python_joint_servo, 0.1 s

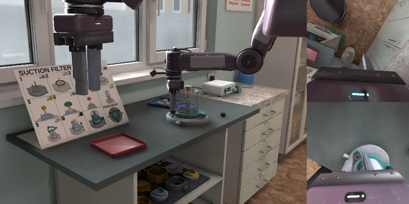R joints 18 1 0 73 68 -92 89, 497 -302 79, 0 0 -100, 39 -92 0, 32. L joints -14 112 0 101 -72 18 106, 400 496 326, 0 0 -100, 0 100 0, 30. Torso joints 863. Base. Camera 96 959 438, 35 -90 -25, -93 -36 1
right.servo_j([0.310, 0.024, -0.001, 1.272, 1.185, -1.598, 1.545])
right.gripper.move(0.032)
left.servo_j([-0.244, 1.952, 0.007, 1.756, -1.250, 0.315, 1.855])
left.gripper.move(0.030)
torso.move(0.863)
base.move(0.000, 0.000, 0.000)

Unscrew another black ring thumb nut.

right.servo_j([0.311, -0.011, 0.046, 1.252, 1.159, -1.545, 1.535])
